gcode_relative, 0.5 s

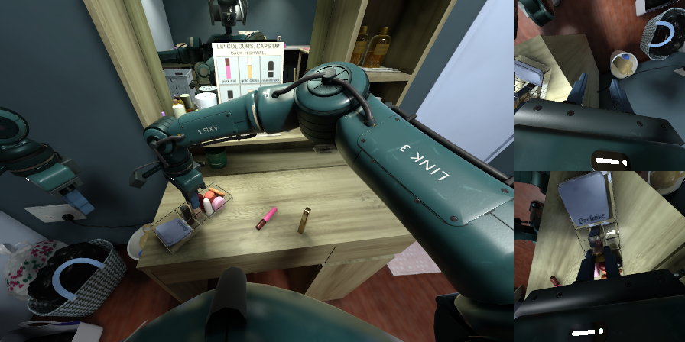R 436 133 833, -1 0 -100, 73 69 -1, 18. L 417 380 882, 0 0 -100, 52 85 0, 42. Base. Head -7 41. Camera 113 -10 1213, 75 -9 -66, -12 -99 0

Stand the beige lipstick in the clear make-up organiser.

T1 G91 G1 X-0.1 Y-0.1 Z-4.6 A0.0 B0.0 C0.0 S0.4
